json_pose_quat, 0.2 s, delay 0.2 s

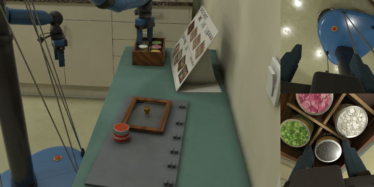R 595 93 918, 0 0 -100, -96 -27 0, 55. L 165 216 827, 0 0 -100, 0 -100 0, 94. Base. Camera -151 -1547 1542, 36 81 -46, 92 -40 1
{"right": {"position": [0.595, 0.093, 0.918], "rotation": [0.000, 0.797, -0.604, 0.001], "gripper": 0.055}, "left": {"position": [0.165, 0.216, 0.827], "rotation": [0.000, 1.000, 0.000, 0.000], "gripper": 0.094}, "base": [0.000, 0.000, 0.000]}

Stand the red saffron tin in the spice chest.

{"right": {"position": [0.583, 0.070, 0.955], "rotation": [0.003, 0.800, -0.601, -0.002]}}
